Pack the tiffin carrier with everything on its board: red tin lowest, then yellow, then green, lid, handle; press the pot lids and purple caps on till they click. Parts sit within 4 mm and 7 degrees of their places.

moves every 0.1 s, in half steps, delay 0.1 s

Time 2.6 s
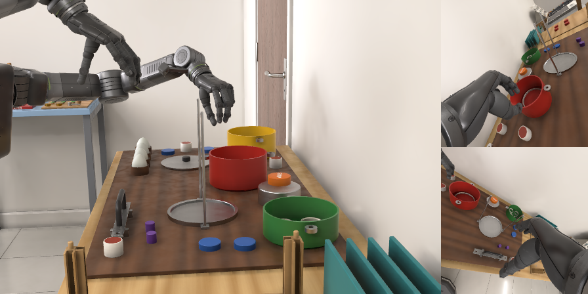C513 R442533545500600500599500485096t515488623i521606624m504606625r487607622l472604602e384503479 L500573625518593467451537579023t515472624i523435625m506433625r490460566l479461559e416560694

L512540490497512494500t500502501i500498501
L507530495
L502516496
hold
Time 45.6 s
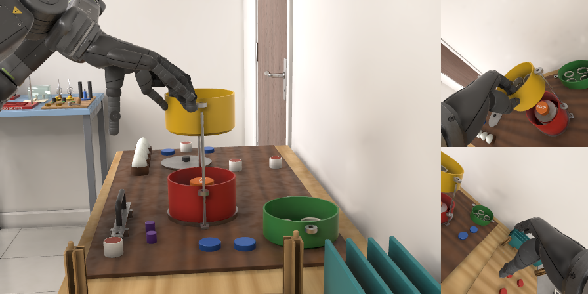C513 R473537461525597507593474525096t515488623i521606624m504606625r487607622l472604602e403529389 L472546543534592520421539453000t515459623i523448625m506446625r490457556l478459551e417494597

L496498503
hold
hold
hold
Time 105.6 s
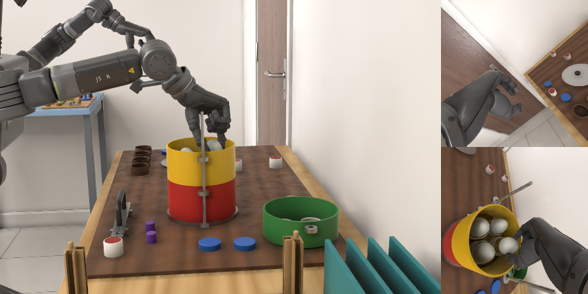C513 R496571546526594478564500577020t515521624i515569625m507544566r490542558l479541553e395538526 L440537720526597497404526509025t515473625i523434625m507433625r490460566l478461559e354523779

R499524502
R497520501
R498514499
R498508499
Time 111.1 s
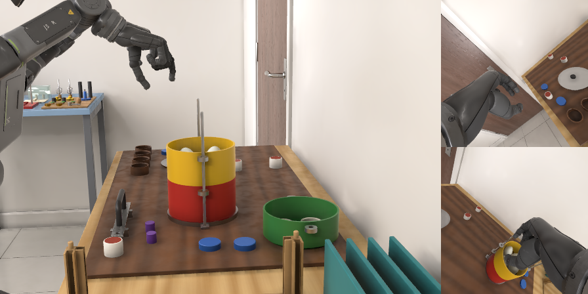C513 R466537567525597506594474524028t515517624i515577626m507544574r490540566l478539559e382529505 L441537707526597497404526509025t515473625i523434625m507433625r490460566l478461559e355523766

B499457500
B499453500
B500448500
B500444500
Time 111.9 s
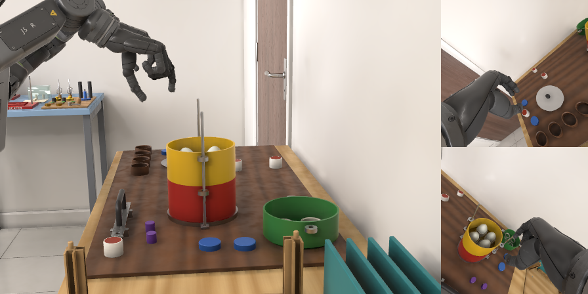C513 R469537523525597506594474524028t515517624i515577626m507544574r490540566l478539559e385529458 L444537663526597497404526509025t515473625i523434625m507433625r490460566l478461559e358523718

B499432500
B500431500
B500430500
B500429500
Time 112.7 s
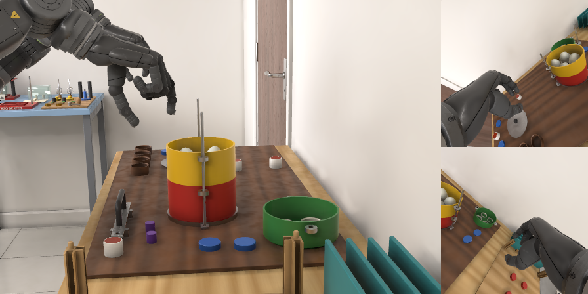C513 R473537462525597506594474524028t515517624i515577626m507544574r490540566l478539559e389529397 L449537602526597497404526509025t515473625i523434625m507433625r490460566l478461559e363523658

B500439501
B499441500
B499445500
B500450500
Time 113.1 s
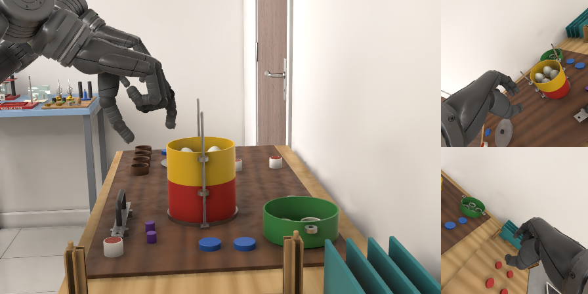C513 R475537433525597506594474524028t515517624i515577626m507544574r490540566l478539559e391529372 L451537573526597497404526509025t515473625i523434625m507433625r490460566l478461559e364523632

B500454500
B500458500
B500463500
B500469500
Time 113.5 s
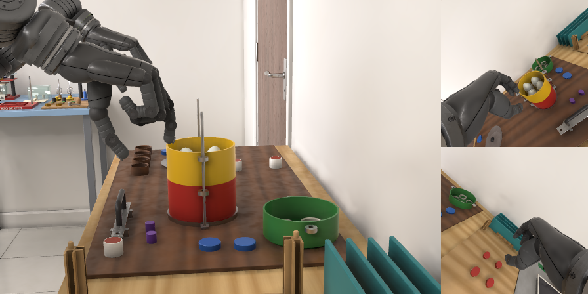C513 R477537416525597506594474524028t515517624i515577626m507544574r490540566l478539559e393529353 L452537556526597497404526509025t515473625i523434625m507433625r490460566l478461559e366523614

B500475500
B500480500
B500486500
B500493500
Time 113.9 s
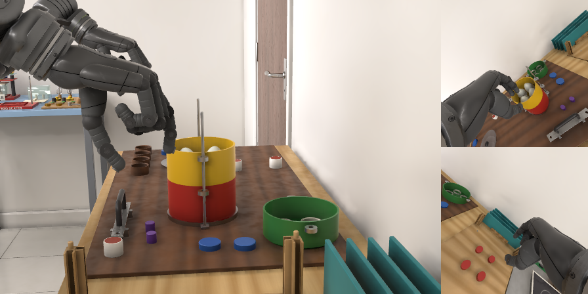C513 R477537406525597506594474524028t515517624i515577626m507544574r490540566l478539559e393529344 L453537546526597497404526509025t515473625i523434625m507433625r490460566l478461559e366523605

hold
hold
hold
hold
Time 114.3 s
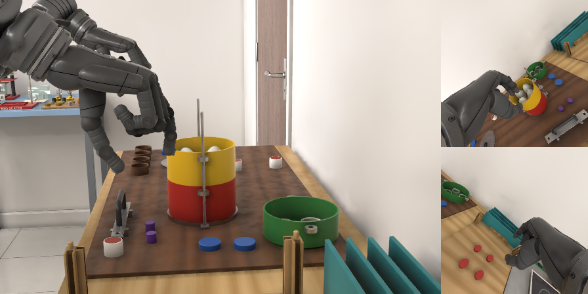C513 R477537405525597506594474524028t515517624i515577626m507544574r490540566l478539559e393529344 L453537545526597497404526509025t515473625i523434625m507433625r490460566l478461559e366523604

hold
L515500490500498500500m500499501
L535504480501494498500
L562508467502490496500i500499500
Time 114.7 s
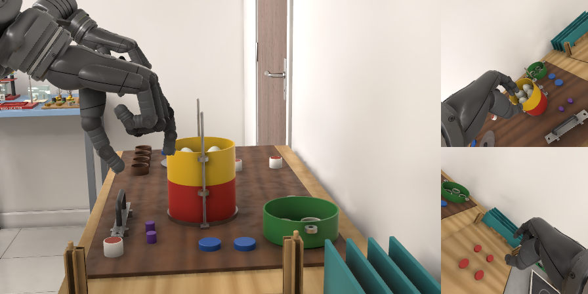C513 R477537405525597506594474524028t515517624i515577626m507544574r490540566l478539559e393529344 L455537544526597497404526508025t515473625i523434625m507433625r490460566l478461559e370521603

L584510456500488496500
L595512448500486496500e582452448
L598512447500486496500e584456438
L595510448501486494500e583462433
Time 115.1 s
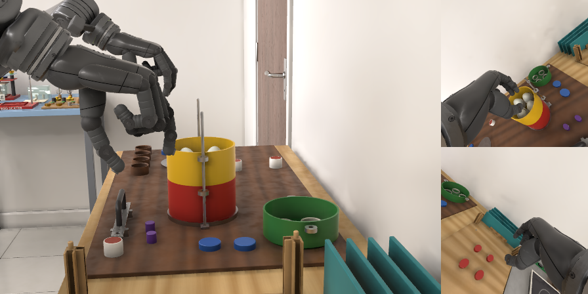C513 R478537405525597506594474524028t515517624i515577626m507544574r490540566l478539559e393529344 L473540535528596500404528500026t515473625i523433625m507432626r490460566l478461559e386512592

L594512450501484494500
L597510449501484494500
L597512449501486494500
L597510449501486494500
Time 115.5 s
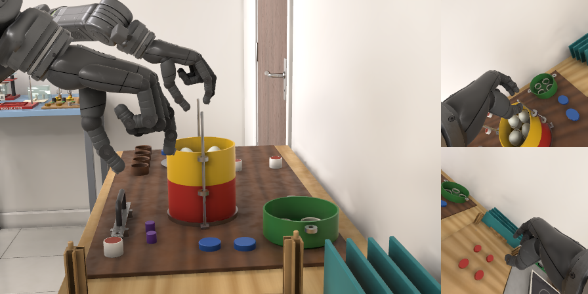C513 R477537405525597506594474524028t515517624i515577626m507544574r490540566l478539559e393529344 L493543524531595504405531490026t515473625i523433625m507432626r490460566l478461559e403508577

L596512451501484494500e572500407
L593524452501484494500
L585538454502484492500
L568564466502482492500
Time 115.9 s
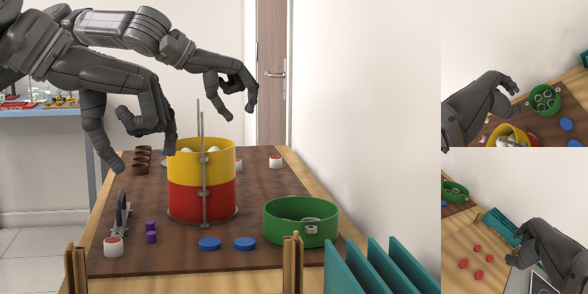C513 R477537405525597506594474524028t515517624i515577626m507544574r490540566l478539559e393529344 L513547514533594508408534480026t515473625i523433625m507432626r490460566l478461559e418511558

L548584478500480491500e547544437
L526602489499482493500e537546456
L509606496501484494500e526548473
L499608502501484494500e526552475
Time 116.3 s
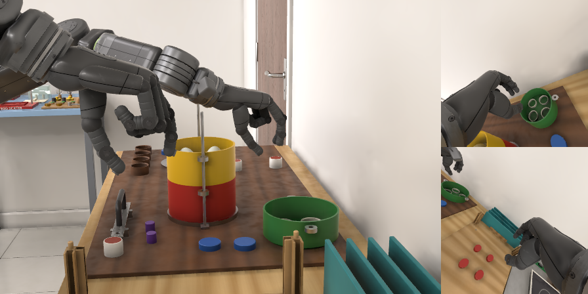C513 R478537405525597506594474524028t515517624i515577626m507544574r490540566l478539559e393529344 L522565509536592513413538469026t515473625i523433625m507432626r490460566l478461559e425520548

L496606503501486494500e524564484
L497582501e519562494
L497552501500496500500e513548498
L498526504500498500500e506524497
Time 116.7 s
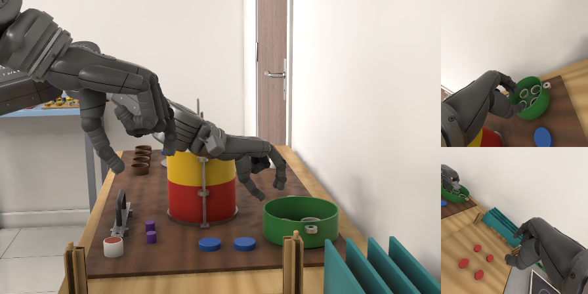C513 R478537405525597506594474524028t515517624i515577626m507544574r490540566l478539559e393529344 L522585509537591517417541463026t515473625i523433625m507432626r490460566l478461559e429531547

R496496503 L496510503
L497502501
hold
L499498502
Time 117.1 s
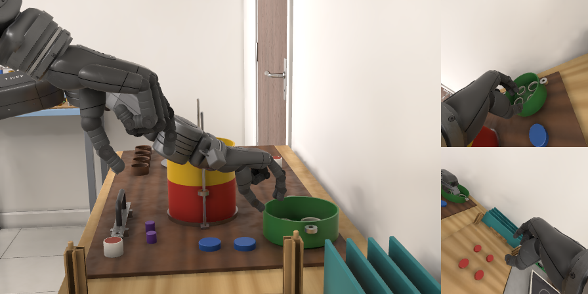C513 R477537405525597506594474524028t515517624i515577626m507544574r490540566l478539559e393529344 L522588509537591517417541462026t515473625i523433625m507432626r490460566l478461559e429532547

hold
hold
L497508505
L498522508
L497536505
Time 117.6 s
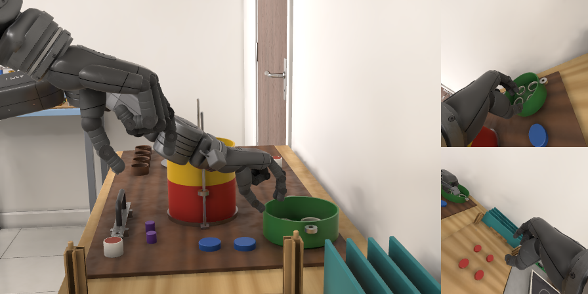C513 R477537405525597506594474524028t515517624i515577626m507544574r490540566l478539559e393529344 L522589510537591517417541462026t515473625i523433625m507432626r490460566l478461559e429534547

L498540504
L497538501
L497530501
L497518501
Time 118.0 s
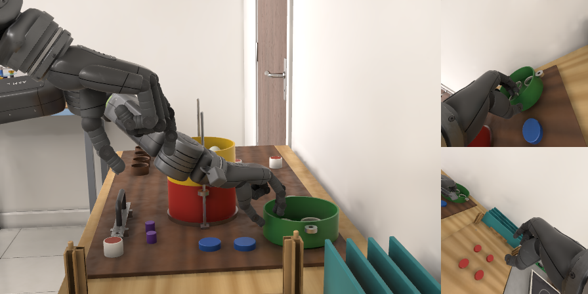C513 R478537405525597506594474524028t515517624i515577626m507544574r490540566l478539559e393529344 L522597510537591517417541462026t515473625i523433625m507432626r490460566l478461559e430538546

hold
hold
hold
Lt500494500i500504501m500506500
hold
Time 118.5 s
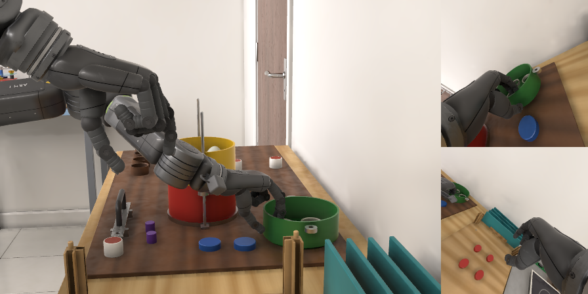C513 R477537405525597506594474524028t515517624i515577626m507544574r490540566l478539559e393529344 L522599510537591517417541462021t515471625i523434626m507435626r490460566l478461559e430539546

Lt500494500i500505500m500506500
Lt500494499i500507499m500506499
Lt500495500i500507500m500506500
Lt500495500m500506500
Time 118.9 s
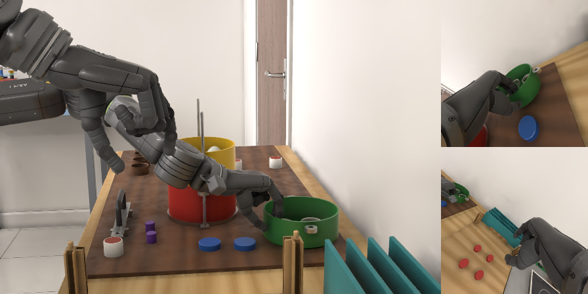C513 R477537405525597506594474524028t515517624i515577626m507544574r490540566l478539559e393529344 L522599510537591517417541462007t516464625i523442626m507443626r490460566l478461559e430539546

Lt500496500i500506500m500505500
Lt499500500i500507500m500506500
L498490504t500491497i499505498m499505498
L499478502t503472487i497513493m499512492r500499498l501500498e499486497
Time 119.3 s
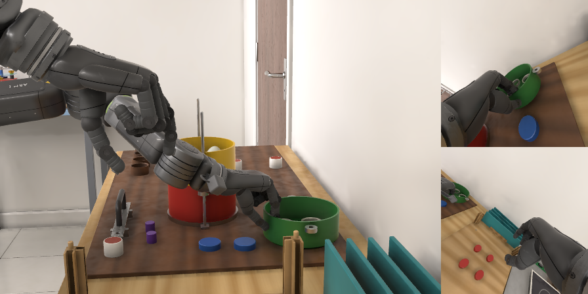C513 R478537405525597506594474524028t515517624i515577626m507544574r490540566l478539559e393529344 L522598510537591517417541462001t515463625i523447626m506447626r490460566l478461559e430539546

L497456501t507455473i495520488m498518487r500500497e496472500
L497430501t508454469i495521488m497521485r500500497l501500497e494462503
L496408503t507456470i495522488m496522485r500500497e490454506
L497394501t508457471m497523484r500500497l500500498e489452503
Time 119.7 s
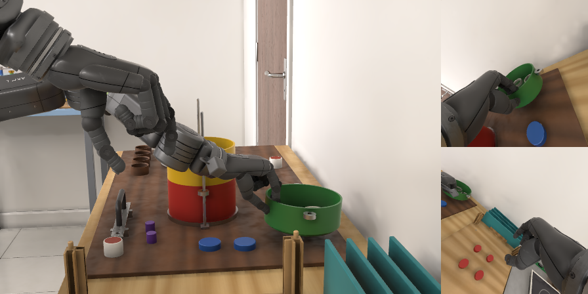C513 R477537405525597506594474524028t515517624i515577626m507544574r490540566l478539559e393529344 L522584510537591517417540462000t515459623i524447625m507446625r490460562l479461556e429532547

L499380502r500500497l500500498e486446501
L499380502t508458472r500500497l500500498e485448499
L499378502e487448495
L497382501r500499497l500499498e484454492
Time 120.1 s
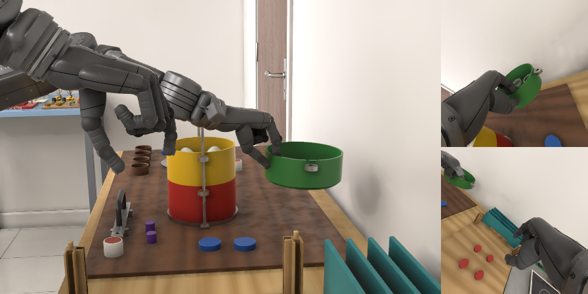C513 R477537405525597506594474524028t515517624i515577626m507544574r490540566l478539559e393529344 L522563510537592517417540462000t515459623i523447625m506446625r490460559l479460554e426521548

L493380505e482450491
L484384510e480452496
L467394523m498524484r499499499l500499499e473454517
L444414538e463456544
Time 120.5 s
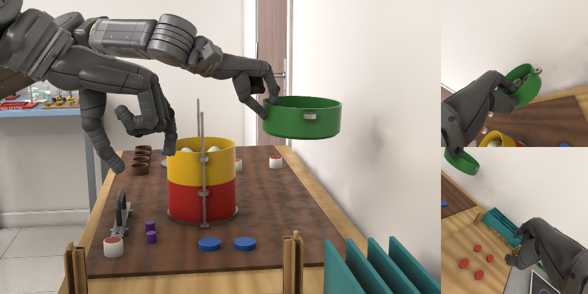C513 R478537405525597506594474524028t515517624i515577626m507544574r490540566l478539559e393529344 L519540512537591517417540462000t515459623i523447625m506446625r490459557l479459552e421511548

L421442556e450462573
L410468563r500499499l500499499e445476587
L404488567e441486591
L402496566e436492588
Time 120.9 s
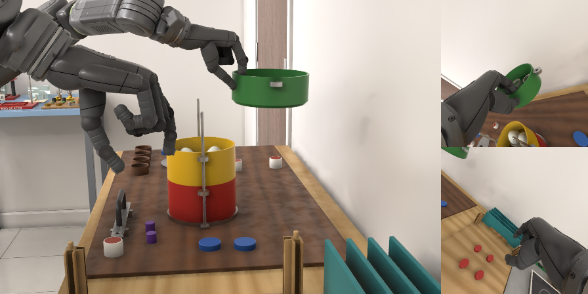C513 R477537405525597506594474524028t515517624i515577626m507544574r490540566l478539559e393529344 L502532523537591517417541462000t515459623i523447625m506446625r490458556l478458551e410505565

L402496566e432500586
L401498568e429508583
L405498565e429512575
L411500562e431516567
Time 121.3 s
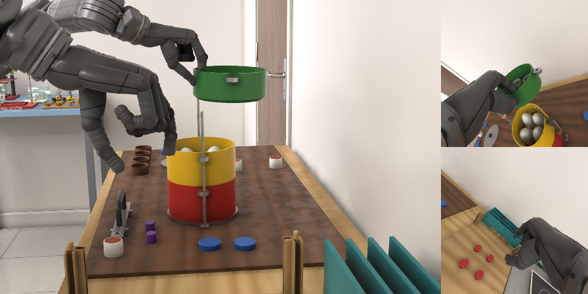C513 R477537405525597506594474524028t515517624i515577626m507544574r490540566l478539559e393529344 L483532537537591517417541462000t515459623i523447625m506446625r490458556l478458551e395506582

L430502547
L456506529
L477506513
L490502506
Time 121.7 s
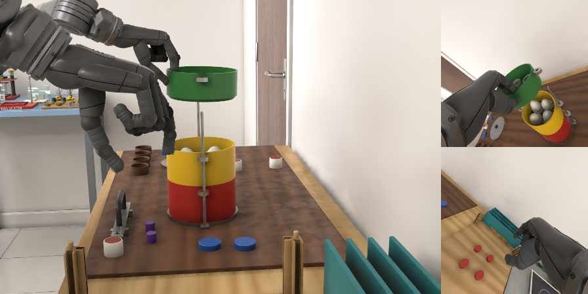C513 R477537405525597506594474524028t515517624i515577626m507544574r490540566l478539559e393529344 L473533544537591517417541462000t515459623i523447625m506446625r490458556l478458551e387509590

hold
hold
hold
L496504500500496496500
L495516497501492494500
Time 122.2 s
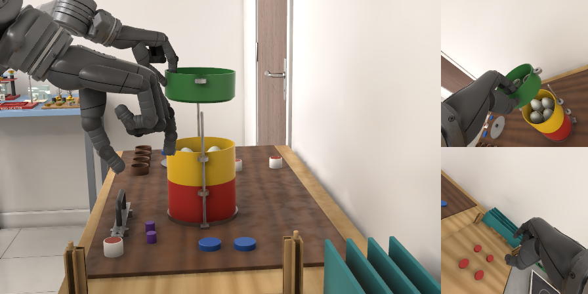C513 R477537405525597506594474524028t515517624i515577626m507544574r490540566l478539559e393529344 L472534544537591517417541461000t515459623i523447625m506446625r490458556l478458551e387509590

L496538495501492494500
L497554496500496496500
L497554501499498497500e507516504
L496536503
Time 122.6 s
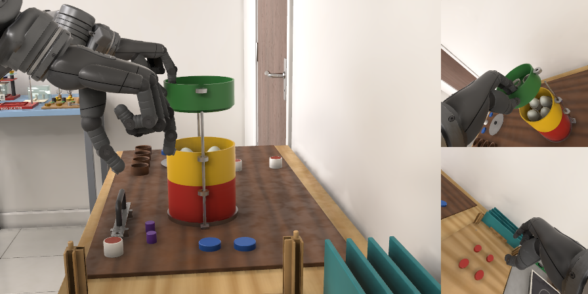C513 R477537405525597506594474524028t515517624i515577626m507544574r490540566l478539559e393529344 L472542543539590519420543459000t515459623i523447625m506446625r490458556l478458551e389512591

L496516500
L496506498
hold
hold
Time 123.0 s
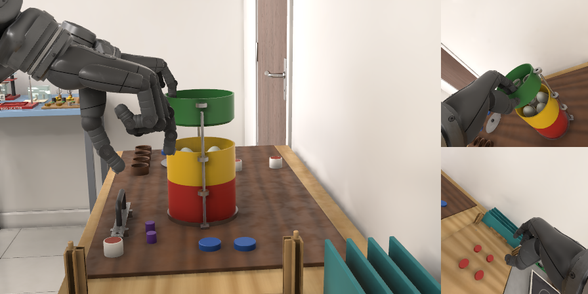C513 R477537405525597506594474524028t515517624i515577626m507544574r490540566l478539559e393529344 L472546543539590518420543458000t515459623i523447625m506446625r490458556l478458551e389513591

hold
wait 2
L497498501i495523488m498524483r500499500
L497502501
L499506502
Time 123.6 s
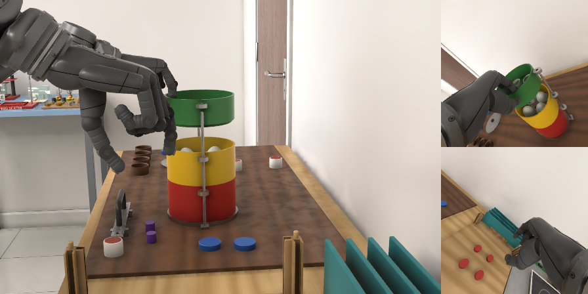C513 R477537405525597506594474524028t515517624i515577626m507544574r490540566l478539559e393529344 L472547543539590518420543458000t515459623i523447625m506446625r490457556l478458551e389513591

L499508502
L497508501
L496510500
L497508501501500498500
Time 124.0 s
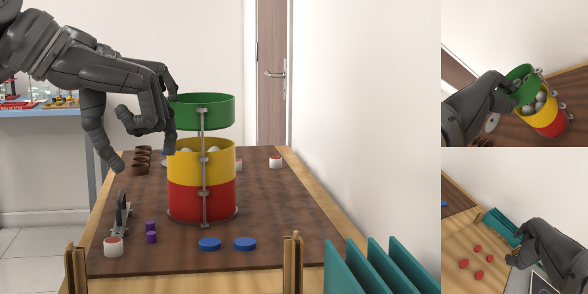C513 R477537405525597506594474524028t515517624i515577626m507544574r490540566l478539559e393529344 L472549543539590518420543458000t515459623i523447625m506446625r490457556l478458551e390514591

L497504501
hold
hold
hold
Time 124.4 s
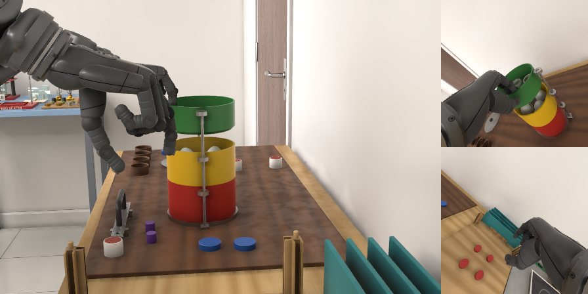C513 R477537405525597506594474524028t515517624i515577626m507544574r490540566l478539559e393529344 L472550543539590519420544458000t515459623i523447625m506446625r490457556l478458551e390514591

L497512501498500499500
L499528502498498499500
L499542502
L499542502e509512500
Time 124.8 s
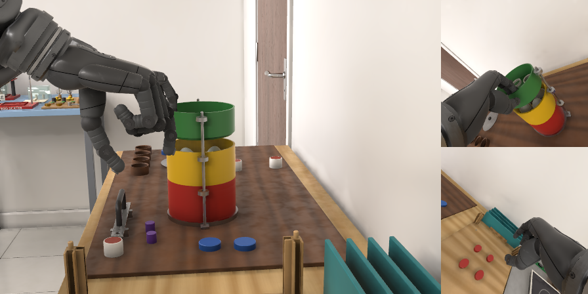C513 R477537405525597506594474524028t515517624i515577626m507544574r490540566l478539559e393529344 L472555543539590518420543457000t515459623i523447625m506446625r490457556l478458551e391516592

L497532501
L496520500t509458473
L496510500
L497502501500500500500
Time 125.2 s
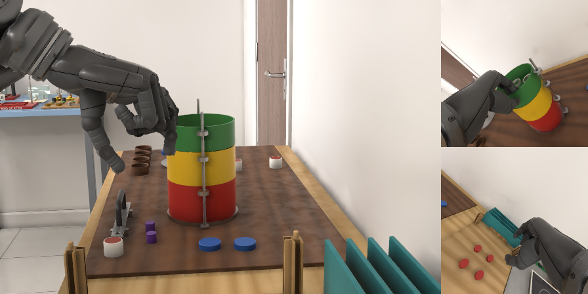C513 R477537405525597506594474524028t515517624i515577626m507544574r490540566l478539559e393529344 L472561543539590518421543457000t515459623i523447625m506446625r490457556l478458551e392518592

L499500502
hold
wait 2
L497498501
hold
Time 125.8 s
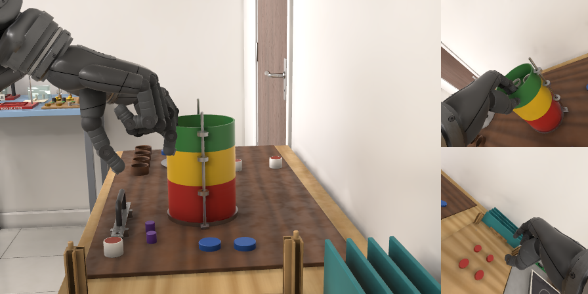C513 R478537405525597506594474524028t515517624i515577626m507544574r490540566l478539559e393529344 L472561543539590518420543457000t515459623i523447625m507447625r490457556l478458551e392518592

Li495523487m497525482
hold
Lt505473486i497514493m498516490
L499500502t501495498i500503499m500503498
Lt500501500i500499500m500499500
Lt500501500i500499500m499499500
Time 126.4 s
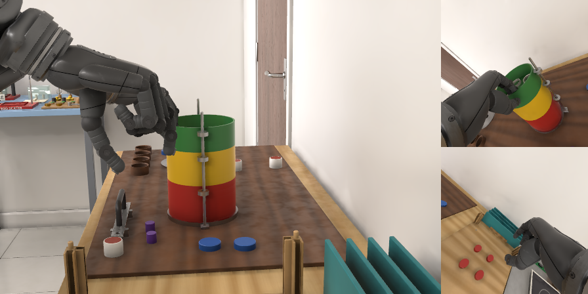C513 R477537405525597506594474524028t515517624i515577626m507544574r490540566l478539559e393529344 L472561543539590518420543457000t515461623i523445625m507445625r490457556l478458551e392518592

L497502501t500501500i500498500m499499500
Lt500502500i500498500m500498500
Lt500508500i500493499m500493499r500501502l500501502
Lt500515500i500488500m500486499r500503504l500501503
